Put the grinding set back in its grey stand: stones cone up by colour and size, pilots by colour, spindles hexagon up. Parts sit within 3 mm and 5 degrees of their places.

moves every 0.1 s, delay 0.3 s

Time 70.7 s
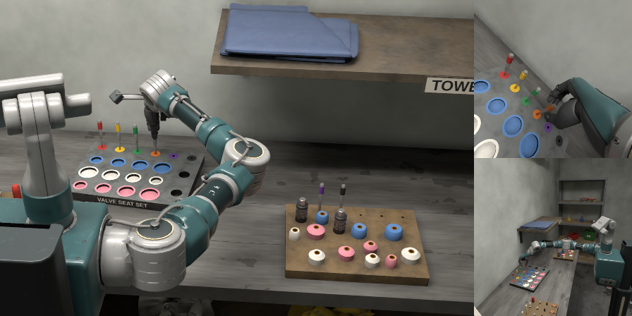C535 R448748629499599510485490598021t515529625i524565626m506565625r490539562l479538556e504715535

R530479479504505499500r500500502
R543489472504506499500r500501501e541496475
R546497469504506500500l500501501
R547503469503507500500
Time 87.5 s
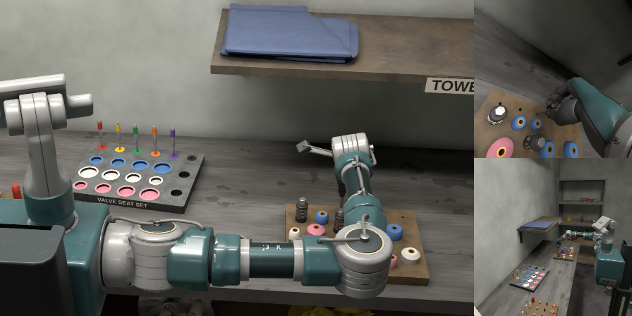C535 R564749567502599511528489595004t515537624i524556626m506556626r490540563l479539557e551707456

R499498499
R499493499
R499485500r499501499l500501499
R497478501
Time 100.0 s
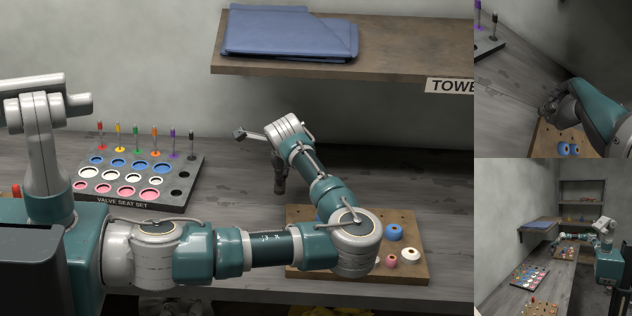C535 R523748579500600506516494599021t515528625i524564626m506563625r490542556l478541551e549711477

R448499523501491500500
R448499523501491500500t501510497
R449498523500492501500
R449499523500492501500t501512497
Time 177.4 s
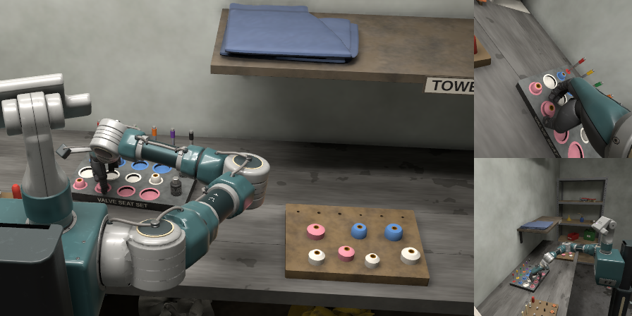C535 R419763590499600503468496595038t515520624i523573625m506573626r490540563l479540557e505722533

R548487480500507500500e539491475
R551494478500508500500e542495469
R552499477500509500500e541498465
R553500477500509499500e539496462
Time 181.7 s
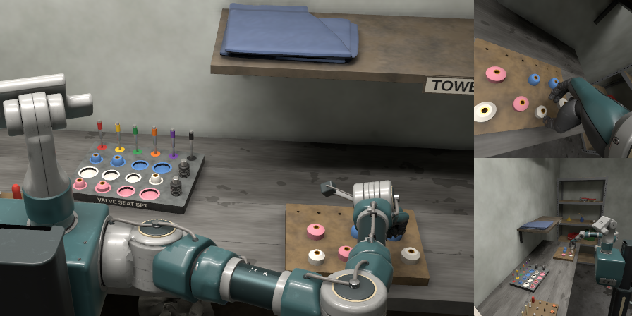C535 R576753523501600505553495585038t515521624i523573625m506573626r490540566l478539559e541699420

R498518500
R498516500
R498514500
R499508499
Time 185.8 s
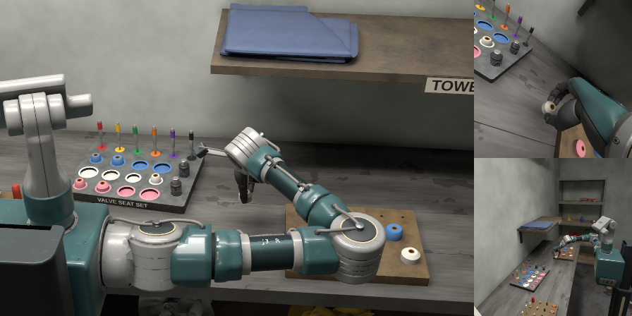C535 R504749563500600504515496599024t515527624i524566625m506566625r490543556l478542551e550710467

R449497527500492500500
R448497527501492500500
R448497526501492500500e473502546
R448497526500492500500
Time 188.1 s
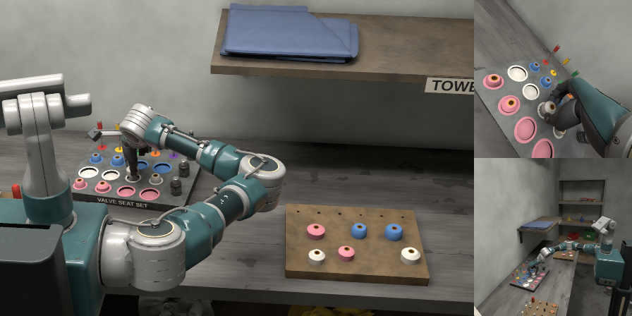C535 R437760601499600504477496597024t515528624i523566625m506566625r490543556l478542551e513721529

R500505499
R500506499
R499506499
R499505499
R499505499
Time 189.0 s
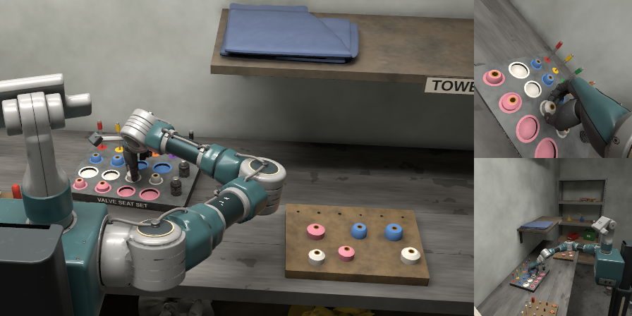C535 R437763601499600504477496597024t515528624i523567625m506566625r490543556l478542551e513723528

Rt500508498i500496499m500496499
R499500499t500499500i500499500m500499500
Ri500501500m500501500
Rt500499500i500502500m500502500
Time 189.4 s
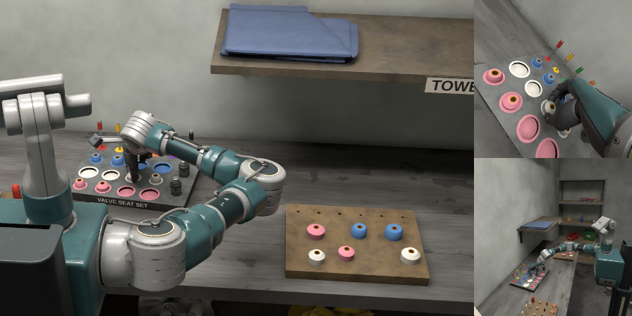C535 R437764601499600504477496597024t515528624i523567625m506566625r490543556l478542551e513723528

Rt500498500i500503500m500502500
Rt500497500i500503500m500503500
Rt500492500i500506500m500506500r500499504l501499503
R499499499t500491500m500506500l500499503
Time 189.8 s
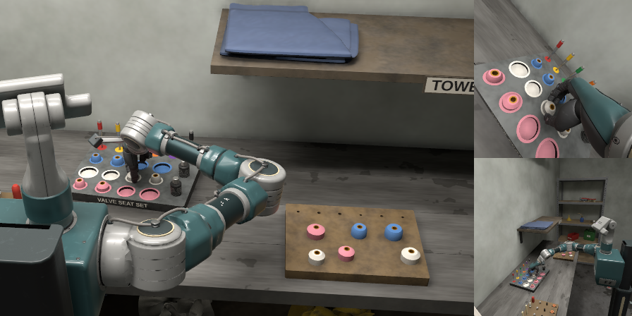C535 R437764601499600504477496597027t515526624i523568625m506568625r490543556l478542551e513723528

R499498499t500491500r500498507l501498506
R500495499t500494500r500500504l500499503
R500486498t500500501r500501503l500500503
R503476497t500502500r500500502l500500502
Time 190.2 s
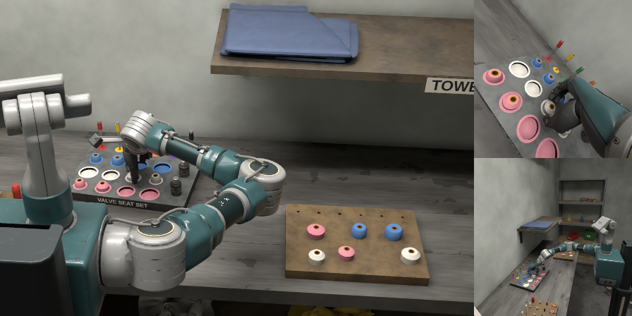C535 R437764601499600504477496597041t515519624i523574625m506574625r490542559l478541554e513723528

R511467491500502500500t500503500
R522465484500504500500e519482489
R534474476500506500500r500499501l501500501e531485478
R542487470500507500500
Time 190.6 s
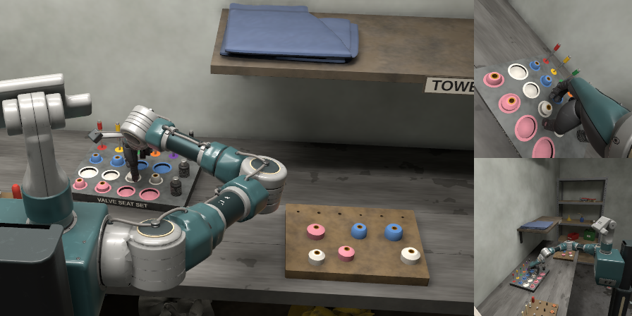C535 R438757600499600504477496597043t515517624i523575625m506575625r490542564l478540558e515719528

R547496467500507500500r500499501
R548500466500508500500r500500501l500499501
R548501467500508500500r500500501
R547502466499508500500
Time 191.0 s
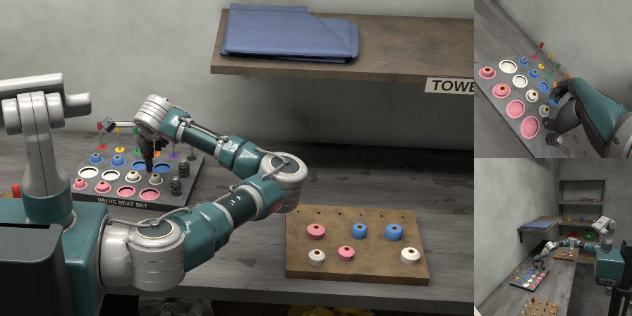C535 R453749590498600504485495599042t515518624i523575625m506575625r490540565l479540559e528715516

R547501466499507499500
R547502466499508499500
R548501467500508499500
R548501467500508500500
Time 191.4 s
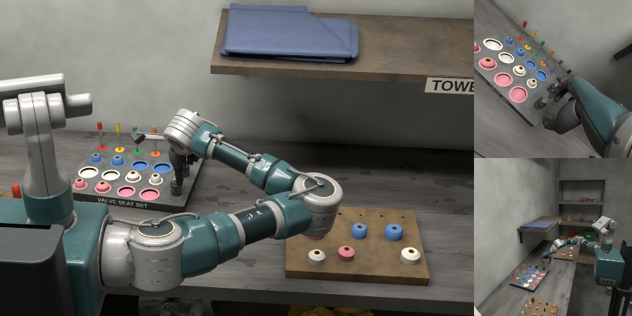C535 R473749576498600505497495600042t515518624i523575625m506575625r490540566l479539560e542715497

R548502466500508500500
R547501466499508500500
R547501466499507499500
R548501466500507500500
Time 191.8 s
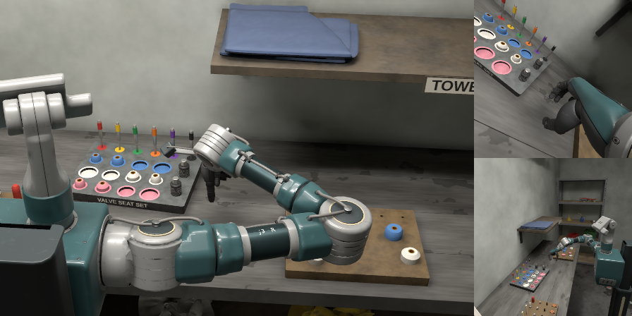C535 R490750564499600505506495600042t515518624i523575625m506575625r490540566l479539560e548712479

R548502466500508500500e496487438
R548502466500508500500
R547501467499508500500
R547501466499508499500
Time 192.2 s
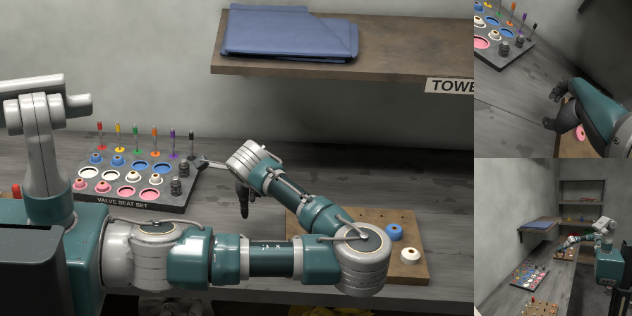C535 R510751550499600505517495598042t515518624i523575625m506575625r490540566l479539560e551706453

R546501468500507499500
R543502469500507500500
R535502475500506500500
R524502483500504500500e491499483
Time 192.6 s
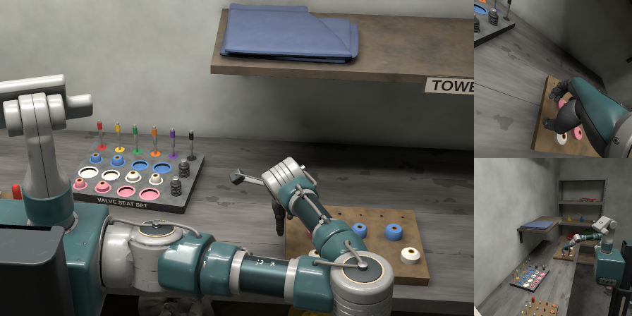C535 R532752535500600505530495595042t515518624i523575625m506575625r490540566l479539560e544700426

R512501492
R504501497499501500500
hold
hold
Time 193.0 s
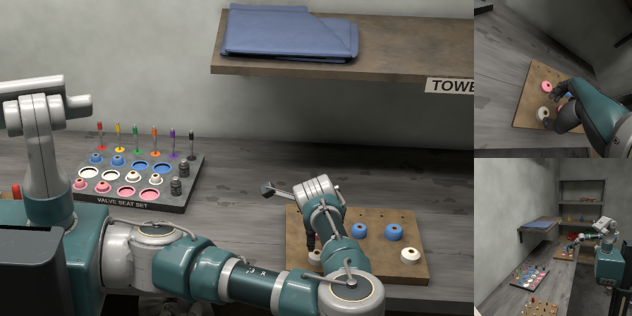C535 R545753526500600505536495593042t515518624i523575625m506575625r490540566l479539560e540698418

hold
hold
R498499501
hold
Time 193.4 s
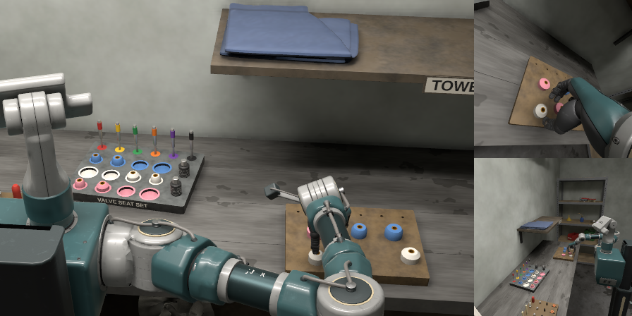C535 R546753525500600504537496593042t515518624i523575625m506575625r490540566l479539560e540698418

R498500501
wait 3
R499507500
R499514500
R499519500
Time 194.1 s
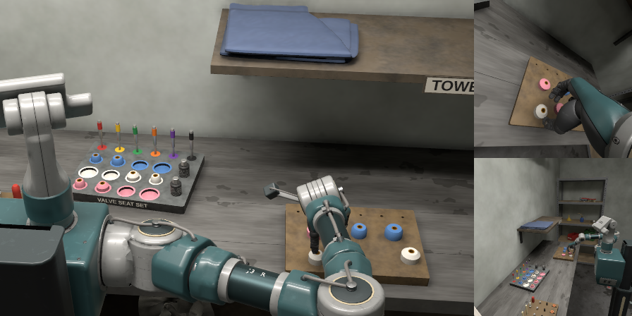C535 R546753526500600504537496593042t515518624i523575625m506575625r490540566l479539560e540698418

R499518500
R499517500
R498514500
R498508500
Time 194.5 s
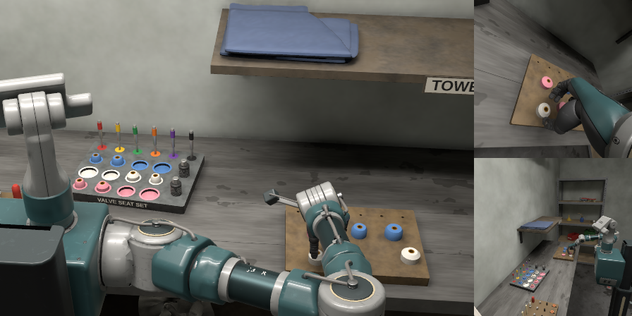C535 R546759526500600504537496593042t515518624i523575625m506575625r490540566l479539560e540698419

hold
hold
Rt500502500i500498500m500498500
Rt500505500i500496500m500495500
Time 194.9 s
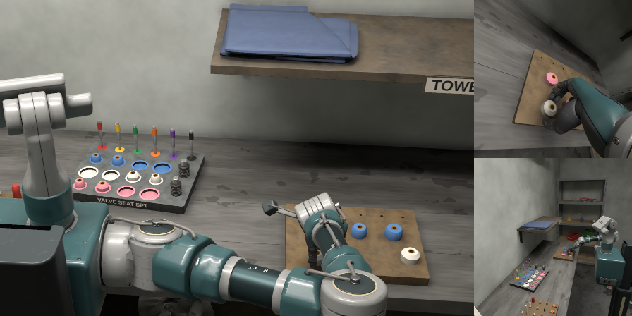C535 R545764526500600504537496593042t515518624i523575625m506575625r490540566l479539560e541698420

hold
Rt500504500i500496500m500495500
Rt500504500i500496500m500496500
Ri500496500
Ri501500500m500499500
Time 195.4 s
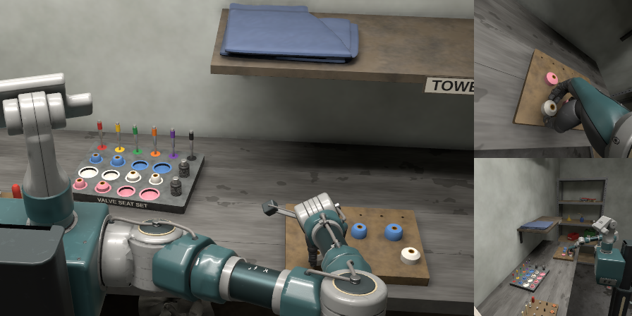C535 R546764526500600504537496593033t515522624i523571625m506570625r490540566l479539560e541698420

Rt501509498i500498499m500496498r500500498l500501498
Rt501516496i499495498m500493497r500500497l501500497
Rt501516496i499493498m500492497l501501497
Rt501516496i499492498m500491497r500500497l501501497
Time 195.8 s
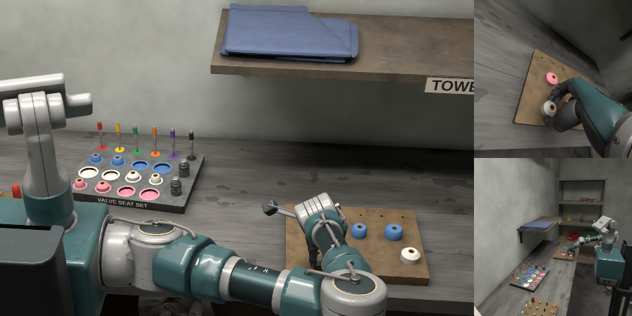C535 R546764526500600504537496593032t515523625i524569625m506569626r490540566l478539560e541698420

Ri499492499r500500497
Rl500500498
Rr500500497l500500498
hold
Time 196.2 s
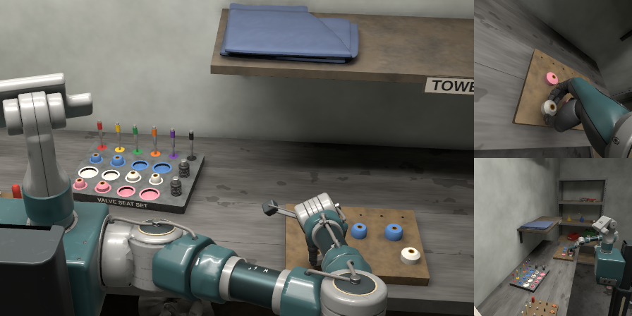C535 R546764526500600504537496593029t515525624i524569625m506568625r490540562l479540555e541698420

R498498500r500501497l500501498
R495489502500499500500
R489480504500498500500
R474478510500496500500r500501498l500501498
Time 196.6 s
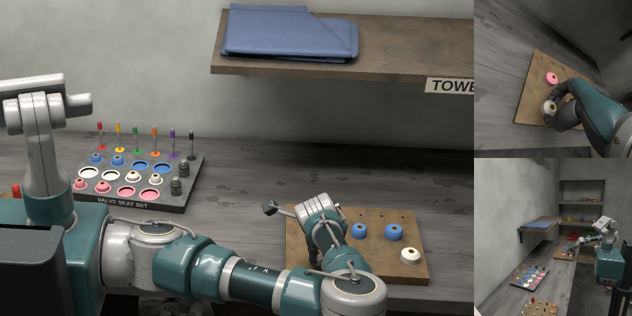C535 R546764526500600504537496593029t515525624i524568625m506568625r490540559l479540554e541698420

R458483516500493500500e508506517
R449491521500492499500e513510525
R446497523500491499500r499502499e515511533
R445499523500491500500e515509539
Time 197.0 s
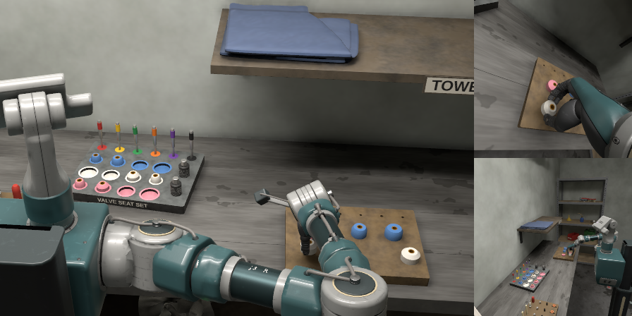C535 R539757528500600504533496594029t515525624i524568625m506568625r490541557l478542551e541698421

R444500522500491501500e513511545
R444500522500491501500
R444500524500491500500
R445500525500491500500
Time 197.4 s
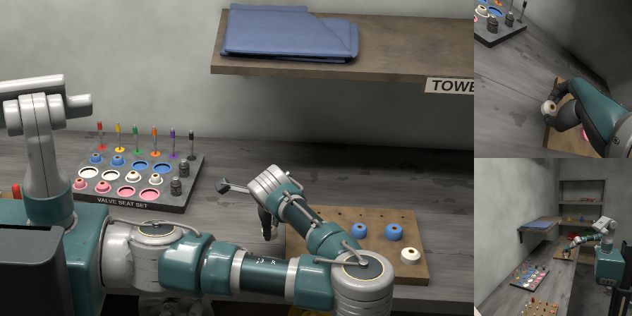C535 R517755538500600504521496598029t515525624i524568625m506568625r490543556l478542551e547702434

R446500526500491500500
R448499527501491500500
R448499528501491500500
R449499529500491500500e483511562
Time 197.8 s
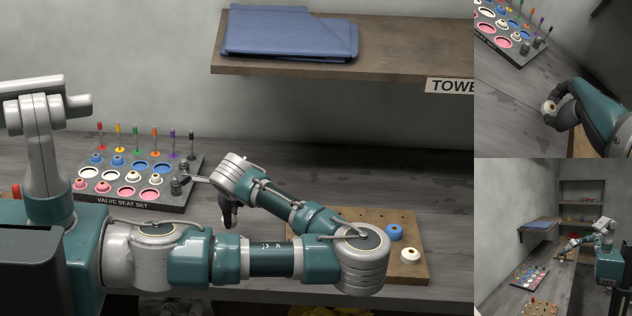C535 R495755548499600504508497600029t515525624i524568625m506568625r490543556l478542551e551708458

R449499531500491500500e480507559
R450499532501491500500e476505555
R451499533501491500500
R453499534500491500500
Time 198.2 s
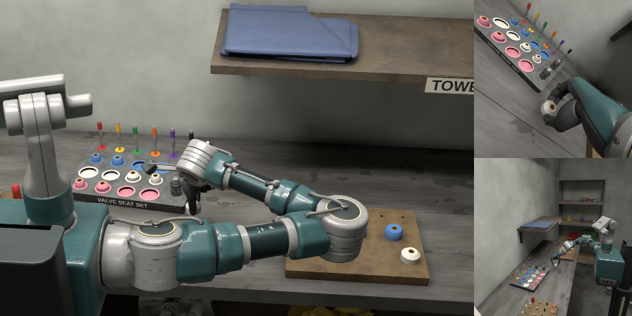C535 R474755560499600503495497600029t515525624i524568625m506568625r490543556l478542551e546714485

R454499536500491500500
R455499537501491501500
R455499537501491501500
R456499538501491500500
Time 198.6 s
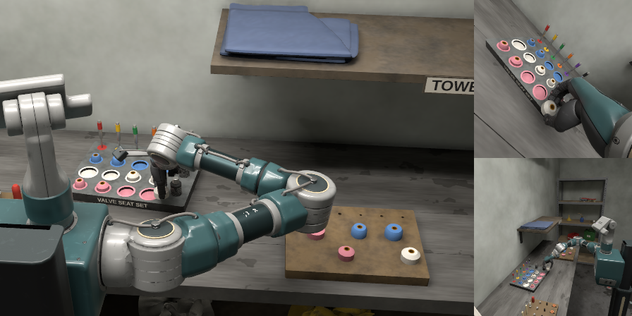C535 R455755574500600503482497598029t515525624i524568625m506568625r490543556l478542551e535716508

R456499538501491500500e460498532
R457502536501491500500
R461505533501492500500
R472511524501494500500
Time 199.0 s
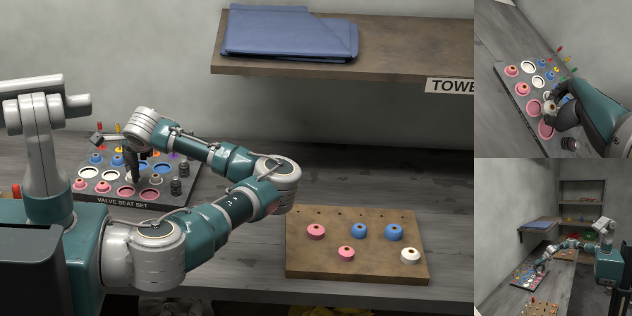C535 R435755593499600503468497595029t515525624i524568625m506568625r490543556l478542551e516717527

R483513515
R493510506
hold
R499500499500499500500
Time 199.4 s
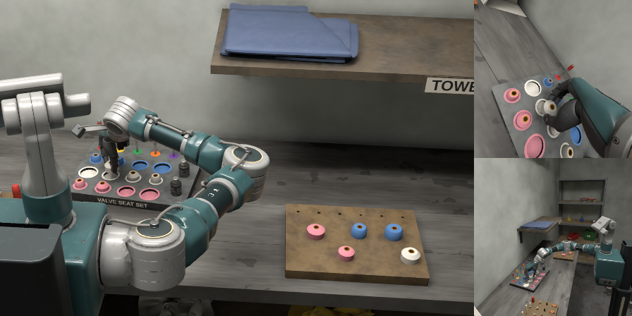C535 R422758603499600503460496592029t515525624i524568625m506568625r490543556l478542551e503719535

hold
hold
hold
hold
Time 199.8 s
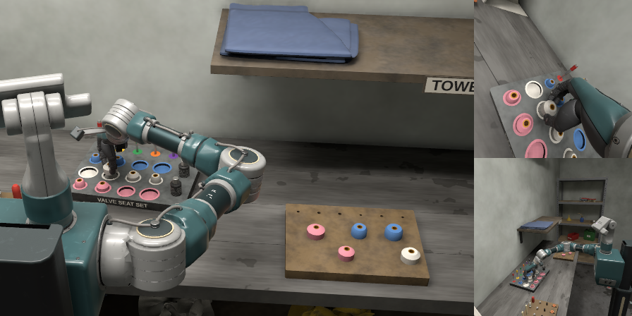C535 R422760604499600503460496591029t515525624i524568625m506568625r490543556l478542551e503720535

hold
R500499498
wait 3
R499502499
R498505499
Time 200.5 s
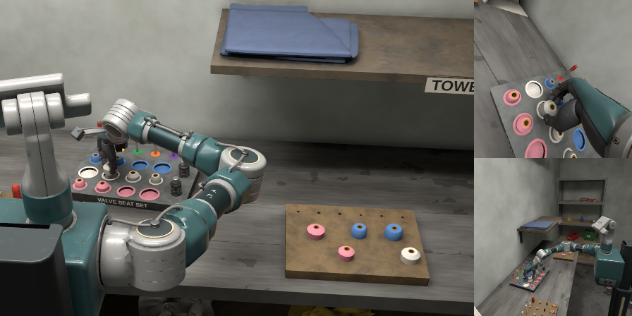C535 R422759604499600503460496591029t515525624i524568625m506568625r490543556l478542551e503720535

R499507499
R499506499
R499506499
R499505499
R499503499
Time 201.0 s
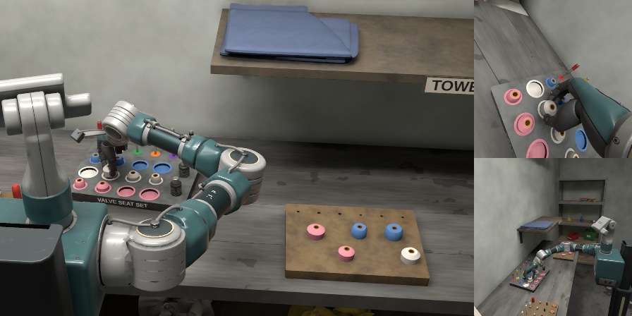C535 R422761604499600503460496591029t515525624i524568625m506568625r490543556l478542551e503721534

hold
hold
R500497499t500516496i499492498m500492498
R499491498
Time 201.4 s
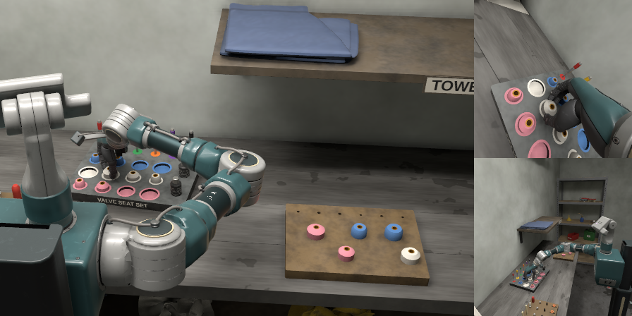C535 R422763604499600504460496591029t516525624i524569625m506568625r490543556l478542551e503722534

R498489496
R497490494
R495494492
R495496490t501514497
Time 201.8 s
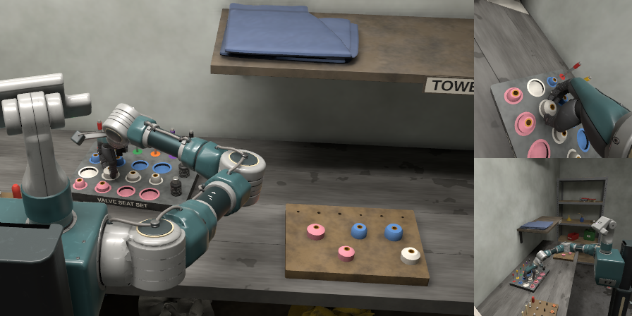C535 R422761604499600503460496591029t515525624i524568625m506569625r490543556l478542551e503721534

R496499492
hold
Ri499493498m500493498
Rt501514497i499494498
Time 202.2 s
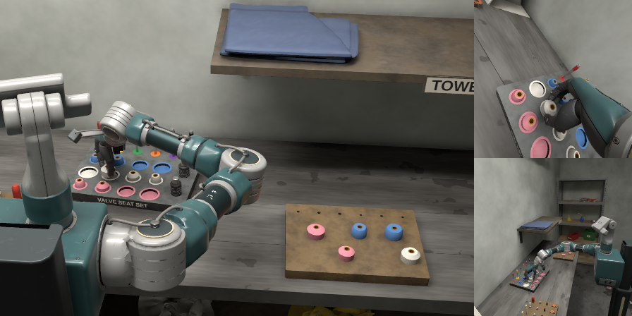C535 R421760601499600503460496591029t515525624i524568625m506568625r490543556l478542551e503720534

Rm500494498
R500500502
R501501504
R502501506
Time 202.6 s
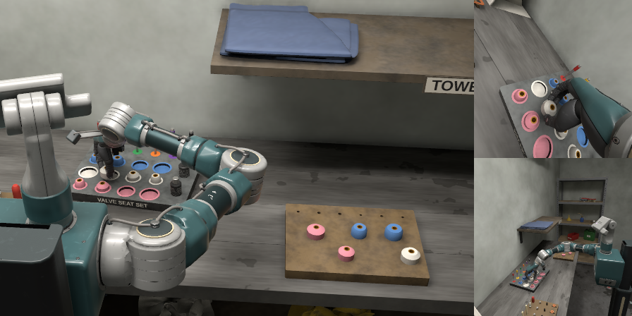C535 R420760600499600503460496591029t515524624i524568625m506568625r490543556l478542551e503720534

R501501506t502515496i499493498m500493497e499497501
R501501505
R501502505
R500504502
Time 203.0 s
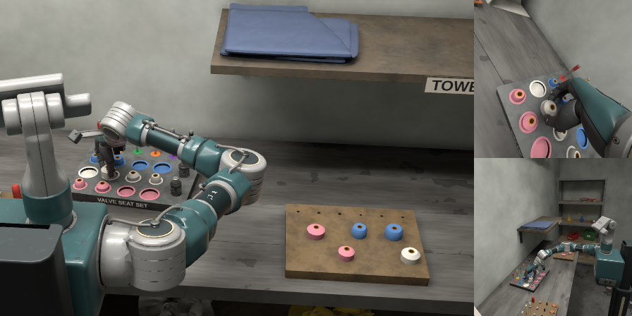C535 R421760602499600503460496591029t515524624i524568625m506568626r490543556l478542551e503720534

R499506500t501516496i499492498m500492498
R499506499
R499506499
hold
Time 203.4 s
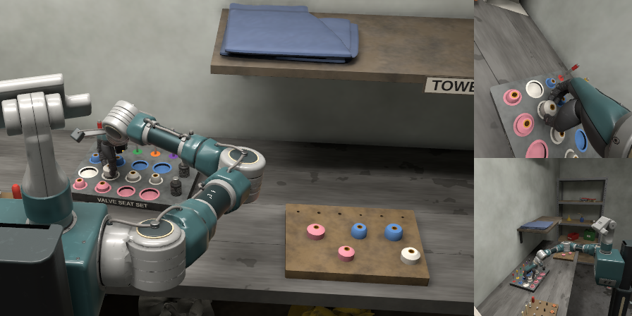C535 R422761604499600503460496591029t515525624i524568625m506568625r490543556l478542551e502720535

R499501499
hold
hold
R499500499t501508498i499496499m500496498
